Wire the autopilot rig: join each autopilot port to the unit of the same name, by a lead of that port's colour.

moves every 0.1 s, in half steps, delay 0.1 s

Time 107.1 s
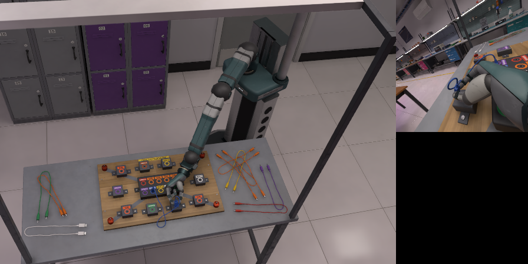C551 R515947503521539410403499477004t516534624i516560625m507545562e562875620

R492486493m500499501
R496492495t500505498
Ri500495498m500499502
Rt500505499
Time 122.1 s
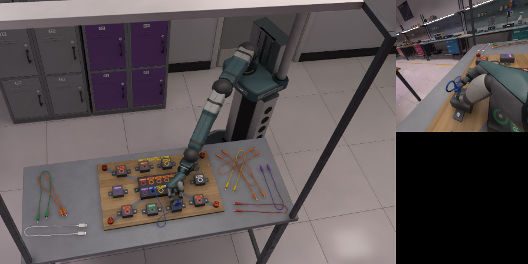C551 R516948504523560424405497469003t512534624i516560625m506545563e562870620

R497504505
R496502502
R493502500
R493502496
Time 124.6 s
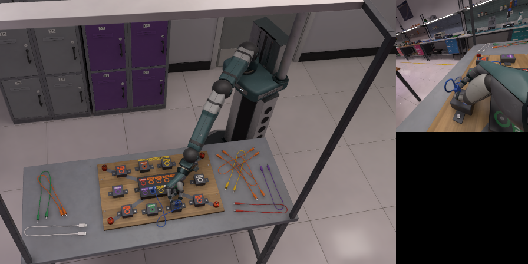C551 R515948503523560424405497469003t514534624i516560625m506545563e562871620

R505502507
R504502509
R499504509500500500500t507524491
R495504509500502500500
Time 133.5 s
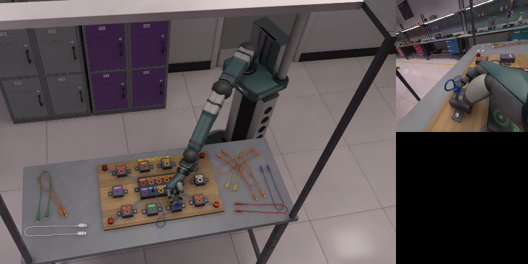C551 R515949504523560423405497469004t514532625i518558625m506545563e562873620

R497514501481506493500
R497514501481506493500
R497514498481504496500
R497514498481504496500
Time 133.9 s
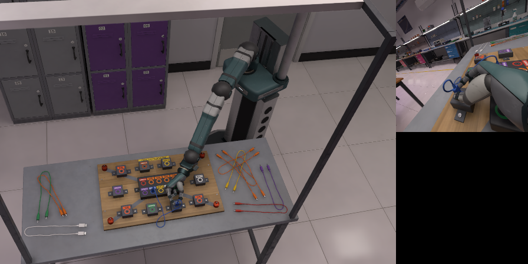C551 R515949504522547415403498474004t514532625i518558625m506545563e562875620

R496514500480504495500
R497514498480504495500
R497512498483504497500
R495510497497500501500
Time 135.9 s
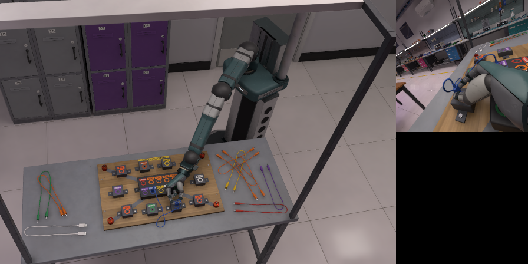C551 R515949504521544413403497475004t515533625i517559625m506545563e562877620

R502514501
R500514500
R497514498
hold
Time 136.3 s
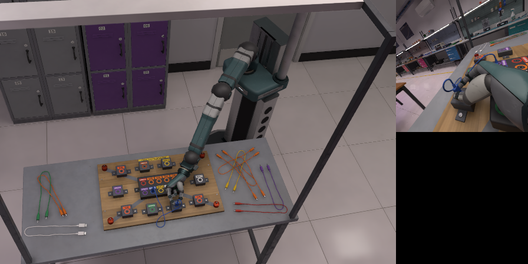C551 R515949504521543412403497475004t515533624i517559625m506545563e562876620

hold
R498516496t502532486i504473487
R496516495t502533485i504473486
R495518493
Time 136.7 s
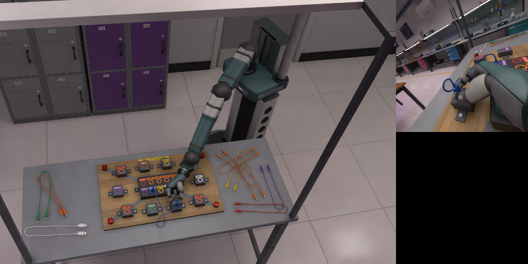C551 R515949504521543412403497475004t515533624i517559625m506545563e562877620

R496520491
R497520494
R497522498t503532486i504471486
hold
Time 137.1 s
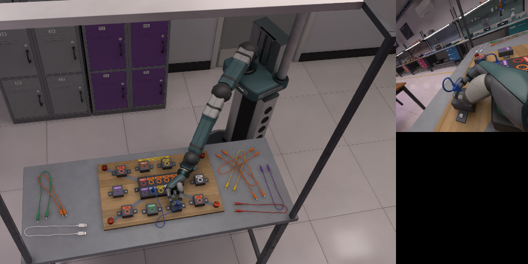C551 R515950503521543412403497475003t516534624i517559625m506545563e562878621

R494520499
hold
R496518495
hold
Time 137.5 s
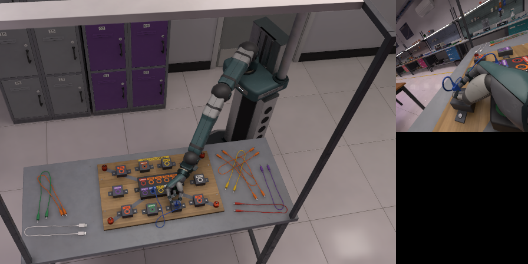C551 R515950503521543412403497475003t518534624i518559625m506545563e562878621

hold
R498520496
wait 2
R497522494
hold
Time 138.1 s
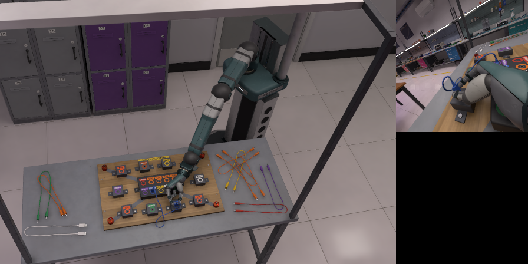C551 R515950503521543412403497475003t518534624i518560625m506545563e562879621

R494522494
R495522497
R497520501
R501520503
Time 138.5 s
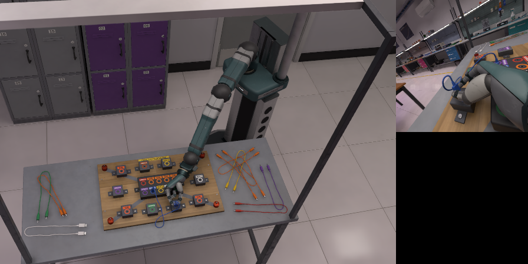C551 R515950503521543412403497475003t520534624i518560625m506545563e562879621

R501520503
R502520501
R502520497
R499518495
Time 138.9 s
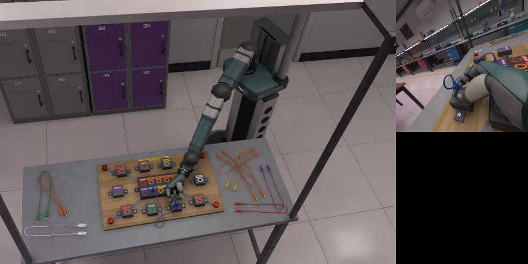C551 R515950504521543412403497475002t520535624i518561626m506545563e562878621

hold
R498518496
hold
hold
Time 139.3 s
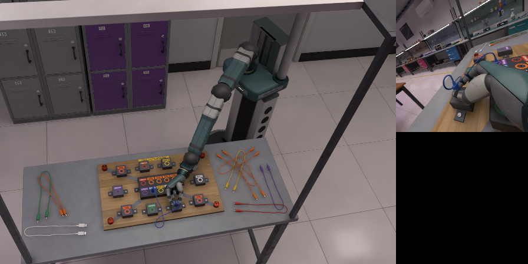C551 R515951504521543412403497475002t520535624i518561626m506545563e562879621

hold
R500520496
R500520493
R500522493
R500522493
R497522494
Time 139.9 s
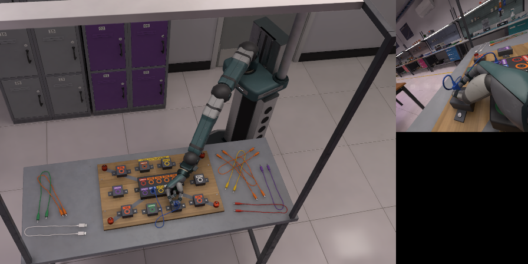C551 R515951504521543412403497475002t520535624i518561626m506545563e562879621

R498520496
R498520499
R502520501
R503520502
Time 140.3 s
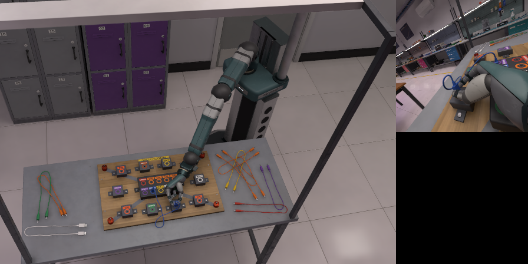C551 R515951504521543412403497475002t520535624i518561626m506545563e562879621

hold
R502520497
hold
R499520495
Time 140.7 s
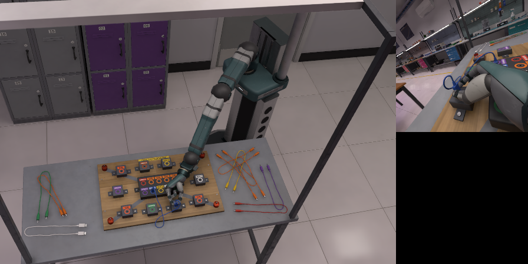C551 R515951504521543412403496475002t519535624i518561626m506545563e562878621

hold
hold
R499514495t500532485i504468483
R499510495t500525489i502474488
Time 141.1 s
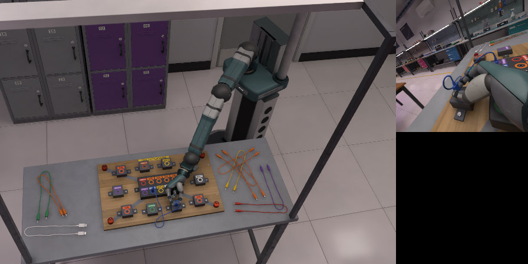C551 R515951504521543412403496475002t519535624i518561626m506545563e562879621

R499506495t500509497i501491497
R499502495t501499500i501501500
Rt500497500i499503500
Rt501496500i500505500
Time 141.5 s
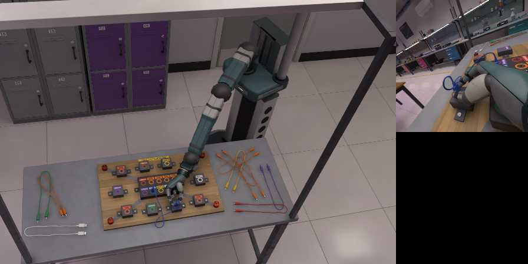C551 R515951504521544413403497475005t519533624i518561626m506545563e562878621

Rt498494500i498506500m500499505
Rt497494500i498504500m500498507
Rt497497500m500498508
R500498500t498499500i499500500m500500506
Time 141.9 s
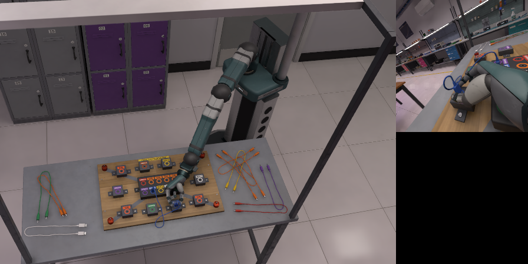C551 R515951503521544413403497475013t517528624i517567626m506544567e562878621

Rm500501504
Ri499499500m500500502
R500496500m500500502
R500492500
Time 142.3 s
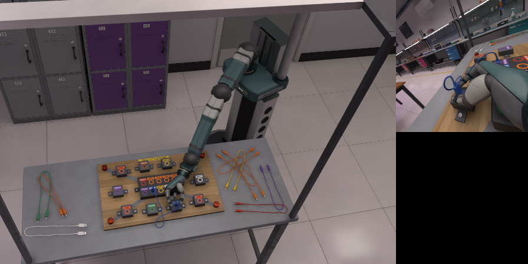C551 R515951503521544413403497475014t516526624i516567626m506543573e562878620

R500488500
R502486501
R502488501
hold
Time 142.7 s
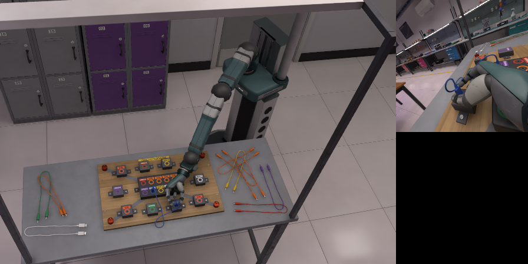C551 R515949503521544413403497475013t516526624i515567626m506543574e562876620

R500498500
Rt499504500i500494500
hold
Rt500504500i501493499
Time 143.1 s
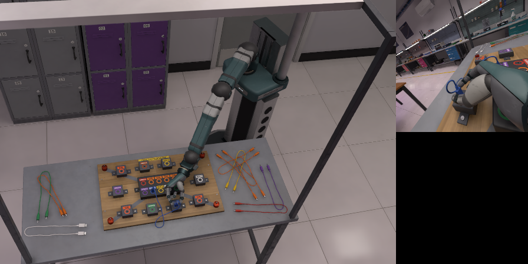C551 R515948503521544413403497475011t515528624i515564626m506543574e562875620

Rt500504500i501493499
Rt500504500i500499500
Rt500501499i500498499
Rt501506498i501493498m500500498
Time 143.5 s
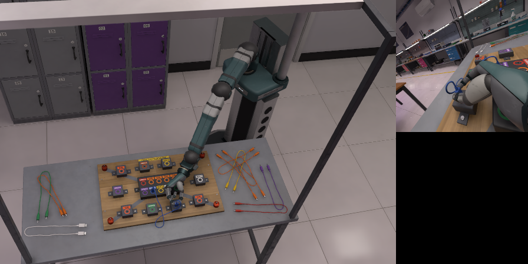C551 R515948503521544413403497475006t515531625i516561626m506543574e562875620

Rt501510497i502488496m500500497
Rt501512497i502487496
Rt501513497m500500497
Rm500500497
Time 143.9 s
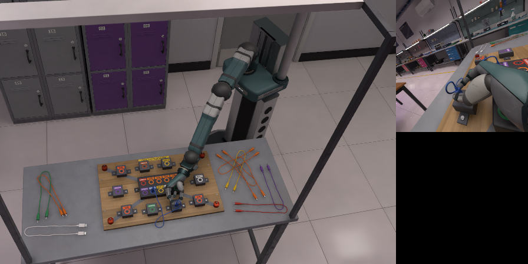C551 R515948503521544413403497475005t515531624i516559625m506543572e562875620

Rt501513496m500500497
Rm500500497
Rt502516495i503485494m500500497
R500502500t503526489i505475488m500500497
R502506501500500500500t504532486i506469484m500500497
R502508501t504533485i506469484m500500497
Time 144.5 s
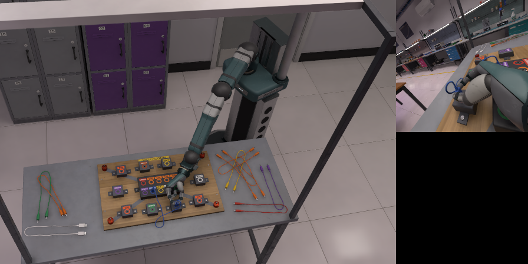C551 R515948503521544413403497475004t515532624i516558625m506544566e562875620

R500510500m500501498
R500512500m500501498
R503514499
R504516500
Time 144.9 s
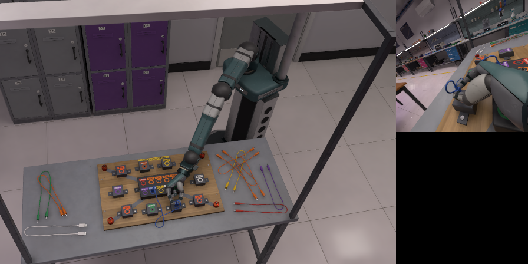C551 R515948503521543412403497475003t517533624i516558625m507545563e562876620

R503518502
R502518504
hold
R502516501
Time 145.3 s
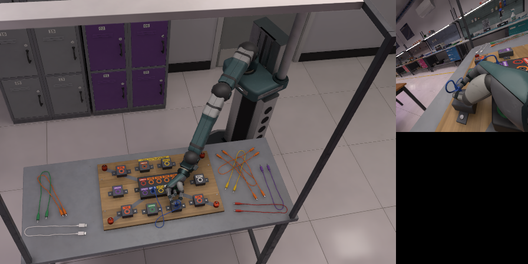C551 R515948503521543412403496475003t517533624i516559625m507545563e562876620

hold
R503514499t501531486i506468483
hold
hold
hold
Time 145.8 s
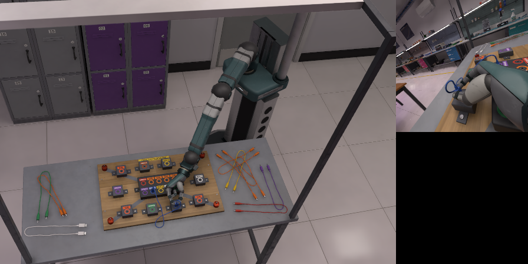C551 R515949503521543412403497475003t517533624i517559625m507545563e562877620

R500516500
hold
R499518497
hold
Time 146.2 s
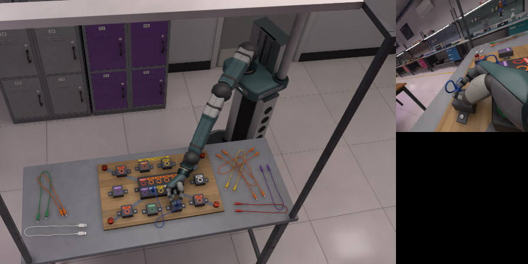C551 R515949503521543412403497475003t517533624i517558625m507545563e562877620

R501520498
hold
R500520500
R499520502
R498520499
hold
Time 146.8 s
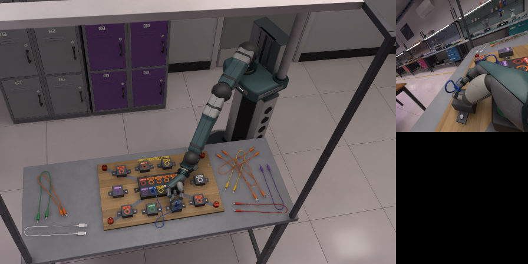C551 R515949503521543412403496475004t517533624i517558625m507545563e562877620

hold
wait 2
R498522496
R497522494t499532485
R494522494t502532485
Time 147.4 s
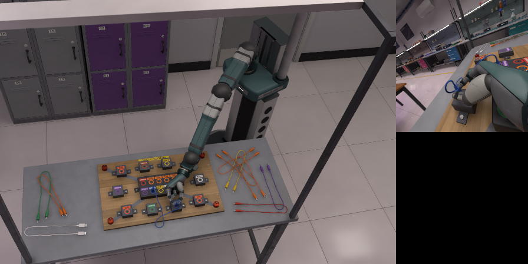C551 R515949503521543412403496475004t517532624i517558625m507545563e562878621

R494522494
R496522500
R497520501
R500522504
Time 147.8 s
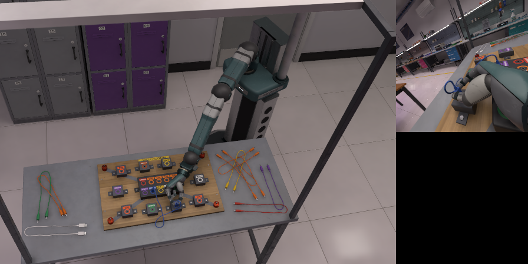C551 R515949503521543412403496475004t518531624i517556625m507545563e562878621

R501522505
hold
R503520499
R499520497
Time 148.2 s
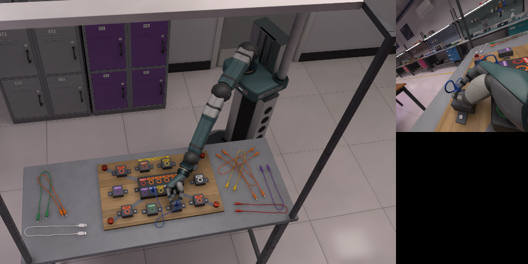C551 R515949503521543412403496475004t518532624i517557625m507545563e562877621

hold
hold
R498522496
hold
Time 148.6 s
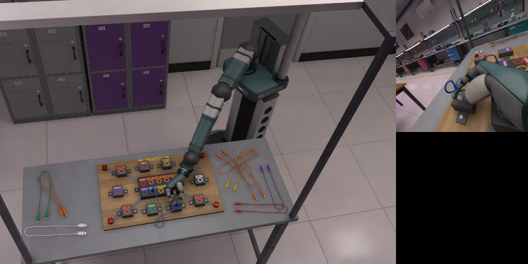C551 R515949503521543412403496475004t518531624i517557625m507545563e562878621

R496522495
R495524493
R495524493
hold
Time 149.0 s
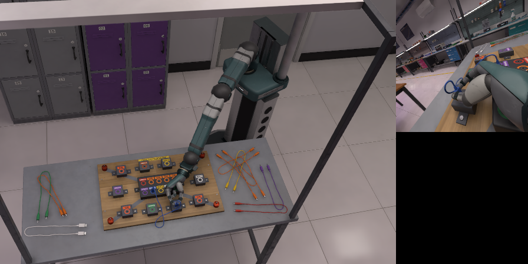C551 R514949503521543412403496475005t518531624i517556624m507545563e562879621

R495522497
R496522500
R498524503
R500524504
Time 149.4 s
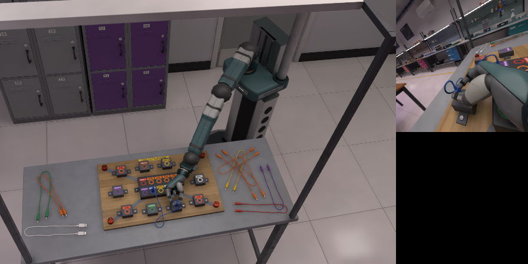C551 R515949503521543412403496475005t518531624i517556624m507545563e562879621

R501524503
R500522500
R499522497
R497522498
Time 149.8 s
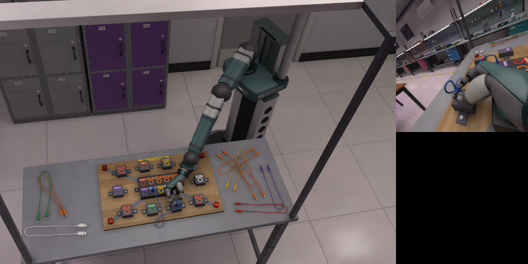C551 R515949503521543412403496475004t518531624i517556625m507545563e562878621

hold
R497524498
hold
hold
R497518498
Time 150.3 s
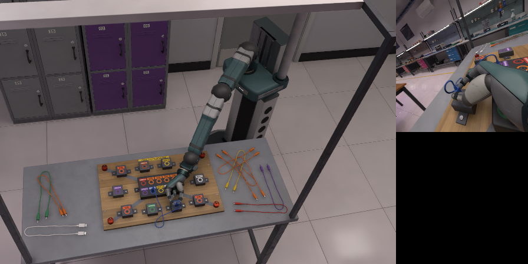C551 R514949503521543412403496475004t518531624i517556624m507545563e562879621

R498512496t500527490i503476489
R496506495t500509498i501491497
R496502495t501499500i500501500
R496502495t501497500i500503500
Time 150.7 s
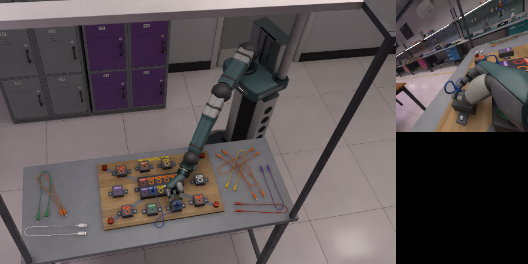C551 R514949503521543412403497475005t518530624i518557625m507545563e562878621

Rt501496499i500505500
Rt499497500i499509501m500501503
Rt497498500i498507500m500498507
Rt497500500i498505500m500499509
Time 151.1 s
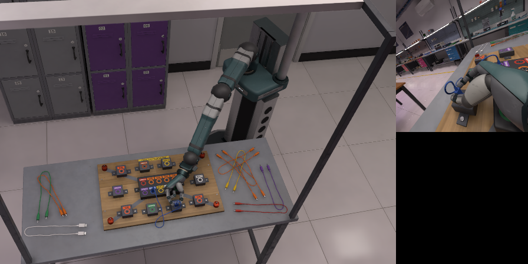C551 R514949502521544413403497475013t518526624i517562625m507545563e562878621

R499500502t498502500m500499507
Rm500499503
R503492502m500500502
R505484503m500500502
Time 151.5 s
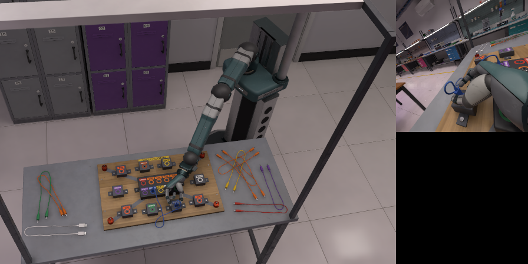C551 R514949502521544413403497475014t515525624i515567625m507543572e562878621

R505478503
R505480503
R503488502
R502496501
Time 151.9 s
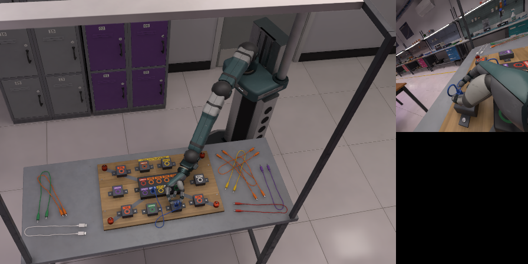C551 R515945503521544413403497475013t515527624i515567625m507543574e562872620

hold
Rt500504500i500497500
hold
Rt500504500i500497500
Rt500503500i500496500
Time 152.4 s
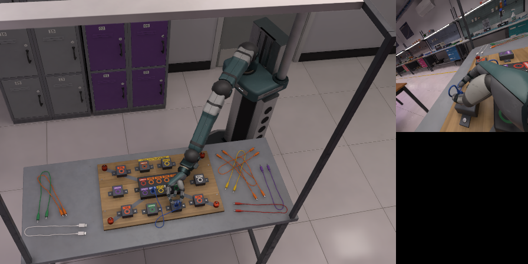C551 R515945503521544413403497475010t515529624i516565625m507543574e562872620

Rt500503500
Rt500503500i500496500
Rt499503500i500496500
Rt499503500i500496500
